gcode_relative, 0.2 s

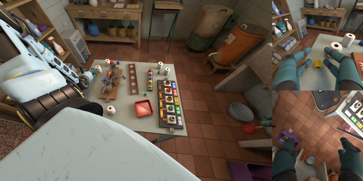R 388 -321 255, 0 0 -100, 38 93 0, 112, tips 19 -66 131, 19 66 131, -19 66 131, -19 -66 131. L 307 607 54, 62 66 -43, 73 -68 0, 32, tips 19 24 131, 19 -24 131, -19 -24 131, -19 24 131. Base. Head 35 57. Camera 109 40 548, 44 31 -84, 57 -82 0

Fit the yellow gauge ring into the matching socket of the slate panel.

T2 G91 G1 X1.6 Y0.4 Z-10.2 A0.0 B0.0 C-1.4 S32.0
